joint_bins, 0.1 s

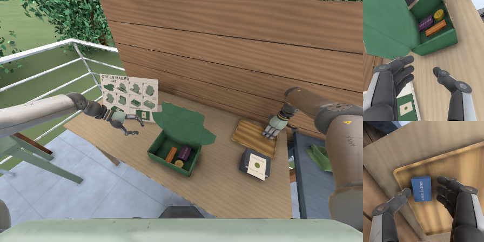R joints 85 40 -127 32 -62 30 -45, 599 -576 809, -1 -1 -100, -71 70 0, 54, tips 0 -36 145, 23 36 146, 0 36 146, -23 36 146. L joints 88 60 -108 85 -42 44 76, 556 244 916, 0 -77 -64, -64 49 -59, 39, tips 0 29 145, 23 -28 146, 0 -28 146, -23 -28 147. Torso joints 737. Base. Head 0 49. Camera 134 0 1461, 66 0 -75, 0 -100 0

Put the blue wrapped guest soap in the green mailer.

126 127 128 127 129 129 128 112 128 128 128 128 128 128 128 128 128 128 128 128 128 128 128 128 128 128 128 81 128 128 128 128 128 128 128 128 128 128 128 128 128 128 128 128 128 128
